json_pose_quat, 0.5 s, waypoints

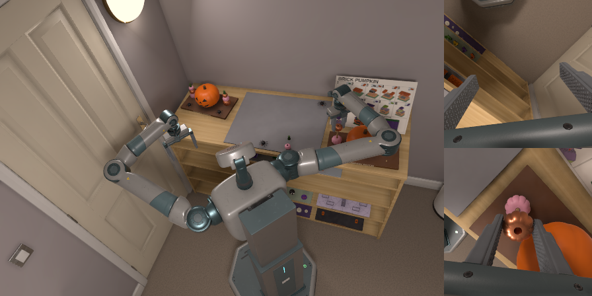R 236 -682 148, 0 0 -100, -21 -98 0, 46. L 507 128 293, 0 0 -100, 0 100 0, 128. Base. Camera -650 233 1581, 62 -17 -76, -47 -86 -20
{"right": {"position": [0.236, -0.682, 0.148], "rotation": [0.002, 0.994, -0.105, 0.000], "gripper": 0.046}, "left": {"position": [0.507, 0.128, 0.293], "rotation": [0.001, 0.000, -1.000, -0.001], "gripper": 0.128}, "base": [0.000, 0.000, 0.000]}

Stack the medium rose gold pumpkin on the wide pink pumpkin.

{"right": {"position": [0.236, -0.682, 0.129], "rotation": [0.002, 0.994, -0.105, 0.001], "gripper": 0.036}, "left": {"position": [0.507, 0.127, 0.293], "rotation": [0.001, 0.000, -1.000, 0.000]}}
